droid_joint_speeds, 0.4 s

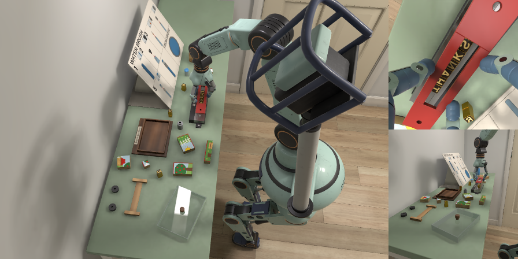R joints 24 10 115 7 46 -41, 362 -158 81, -1 2 -100, 98 21 -1, 60, tips 0 -32 149, 36 20 147, -36 20 147. Torso joints 187. Base. Camera 90 792 1243, 17 -54 -82, -95 -30 0

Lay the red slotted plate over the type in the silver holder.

[0.00, 0.07, 0.03, 0.00, -0.10, 0.03, 0.68, 0.000, 0.000, 0.000, 0.000, 0.000, 0.000, 0.000, 0.000, 0.000, 0.000, 0.000, 0.000, 0.000]
